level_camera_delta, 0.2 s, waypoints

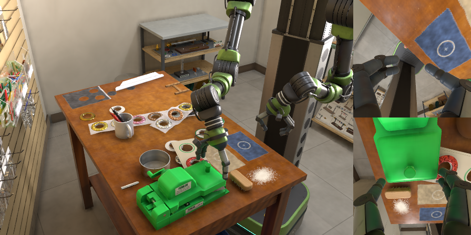R 131 733 873, -3 100 -2, -56 0 83, 113, tips 0 -67 146, 12 63 148, -12 64 149. L 397 746 1092, 0 100 0, -95 0 31, 47, tips 0 33 130, 12 -32 131, -12 -32 131. Base. Camera 827, 1 53 85, 100 -1 0

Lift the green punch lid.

R502499501492500511513t500487497i500515496m500514496 L501500501500500500499t500499500i500501500m500500500 B500500500
